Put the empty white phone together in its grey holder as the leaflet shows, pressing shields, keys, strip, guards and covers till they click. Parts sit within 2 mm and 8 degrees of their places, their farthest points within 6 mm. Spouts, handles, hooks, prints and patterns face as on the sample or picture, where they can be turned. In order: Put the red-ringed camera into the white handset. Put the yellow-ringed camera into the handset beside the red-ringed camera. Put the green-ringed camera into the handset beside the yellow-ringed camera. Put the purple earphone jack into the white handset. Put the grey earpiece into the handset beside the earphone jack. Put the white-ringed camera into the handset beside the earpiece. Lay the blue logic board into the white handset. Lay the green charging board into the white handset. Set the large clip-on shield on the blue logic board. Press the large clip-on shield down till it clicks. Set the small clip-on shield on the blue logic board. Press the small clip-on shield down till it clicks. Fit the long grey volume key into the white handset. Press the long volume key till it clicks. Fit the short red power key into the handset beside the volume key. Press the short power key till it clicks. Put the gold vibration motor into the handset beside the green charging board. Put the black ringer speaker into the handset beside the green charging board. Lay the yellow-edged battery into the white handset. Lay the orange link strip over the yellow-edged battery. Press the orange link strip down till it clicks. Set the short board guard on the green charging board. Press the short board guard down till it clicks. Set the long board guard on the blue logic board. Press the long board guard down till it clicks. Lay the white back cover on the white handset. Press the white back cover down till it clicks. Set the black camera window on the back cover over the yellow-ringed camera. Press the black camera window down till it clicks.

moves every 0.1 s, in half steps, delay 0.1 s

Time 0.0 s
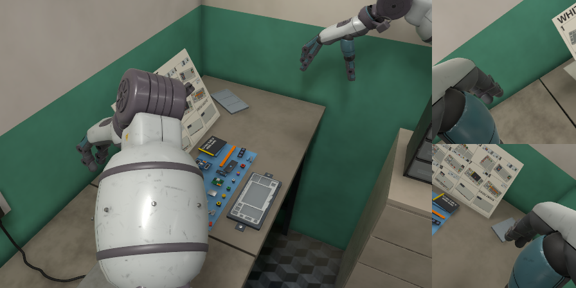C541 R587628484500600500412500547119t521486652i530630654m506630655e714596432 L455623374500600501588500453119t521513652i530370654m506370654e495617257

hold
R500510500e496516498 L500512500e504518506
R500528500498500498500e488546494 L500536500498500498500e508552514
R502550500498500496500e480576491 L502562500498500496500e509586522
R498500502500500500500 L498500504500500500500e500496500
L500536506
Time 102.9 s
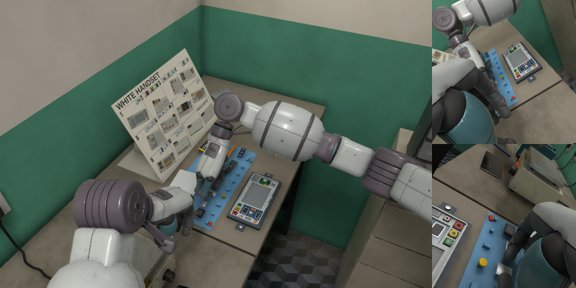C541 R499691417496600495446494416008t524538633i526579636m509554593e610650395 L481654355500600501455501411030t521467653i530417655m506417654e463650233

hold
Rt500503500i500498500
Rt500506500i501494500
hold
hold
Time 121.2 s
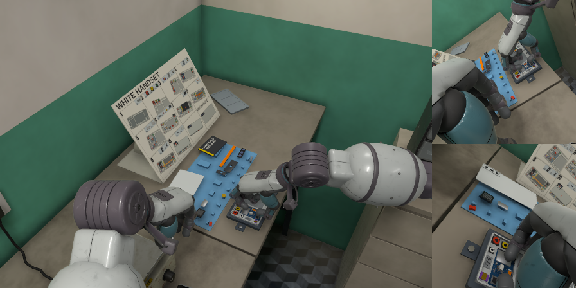C541 R528691401500600500415500553009t524537633i526580635m509554593e665650380 L481654355500600501455501411030t521467653i530417655m506417654e463650233

R502500498t501495504
R500490500
R494480502t500501500i500497500
R474474507502500502500t500503497i501495497
R454478513502502504500t500507495i502493496m500500498
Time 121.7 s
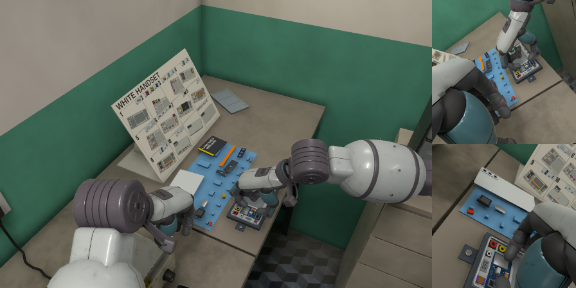C541 R527688401500600500415499553012t525535636i526580638m509554593e664649381 L481654355500600501455501411030t521467653i530417655m506417654e463650233

R443488520502502504500t500502498i501497499m500500501
R439498520502502504500t499502500i500499500m500500501
R437500520
R437500518504502504500t500498500
R437500518504502504500t500501499i500497499m500500498
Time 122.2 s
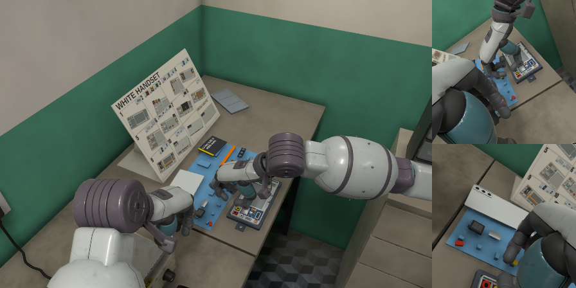C541 R511686406497600502416496554006t524539634i526576635m509554593e650653385 L481654355500600500455500411030t521467653i530417655m506417654e463650233

R439502518504502504500i500499500m500501500
R445502518502500506500i500499499
R454504515502500506500t500502500i500501500m500500501
R472506509i500501500
R488506502
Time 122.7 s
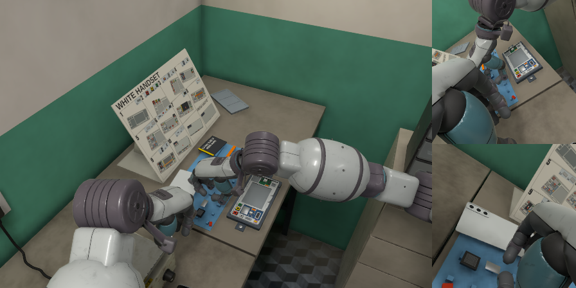C541 R497686410493600504416492554004t524540633i527575635m509555593e635660386 L481654355500600500455500411030t521467653i530417655m506417654e463650233

R498506500
hold
hold
hold
R498506496
R494510494
